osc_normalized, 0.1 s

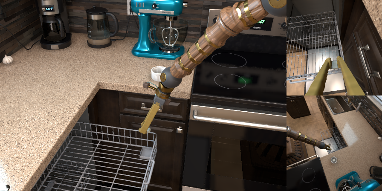R 380 882 755, 0 37 -93, 100 -1 0, 24. Camera -734 638 1667, 82 18 -54, 22 -98 0

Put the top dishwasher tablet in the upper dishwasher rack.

[-0.009, 0.002, -0.081, -0.011, -0.002, 0.001, 0.70]
